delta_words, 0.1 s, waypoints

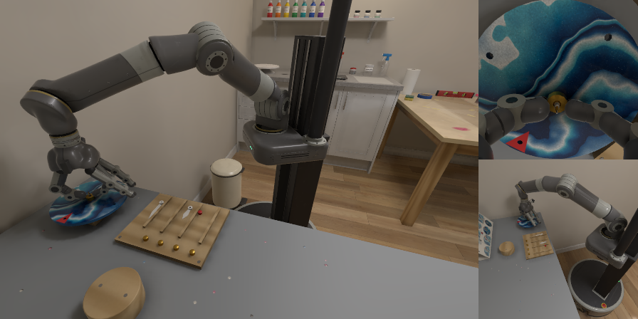R -434 428 509, 0 100 0, 95 0 30, 15, tips 0 -21 158, 30 110 168, 0 17 160, -30 116 165. Base. Camera 486, 1 50 86, 100 -1 0

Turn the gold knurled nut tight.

R right 1 down 1 away 1 ccw 4 open 5t500498500i500506496m500503500r500504498 B501500500
